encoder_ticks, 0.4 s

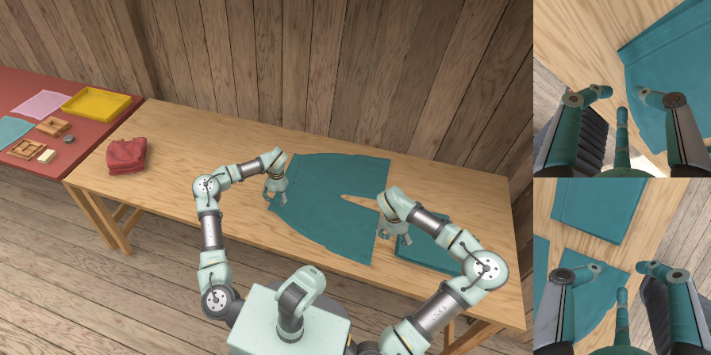R joints 125 35 -107 106 -119 116 34, 503 -221 216, 23 -25 -94, -96 10 -26, 46, tips 0 -32 146, 27 15 146, -26 15 146. L joints 109 38 -104 82 -110 109 5, 564 254 127, 0 0 -100, 100 -3 0, 32, tips 0 24 147, 21 -12 146, -21 -12 147. Torso joints 243. Base. Camera -251 -80 1226, 61 28 -74, 39 -92 -3
3470,2450,829,3249,698,3366,2437,46,0,-32,146,27,15,146,-26,15,146,3284,2479,866,2976,791,3292,2103,32,0,24,147,21,-12,146,-21,-12,147,243,0,0,2048

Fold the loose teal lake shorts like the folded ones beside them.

3377,2449,870,3262,738,3313,2456,39,0,-29,146,24,14,146,-24,14,146,3250,2488,863,2954,782,3262,2107,34,0,25,147,22,-12,146,-21,-12,147,243,0,0,2048
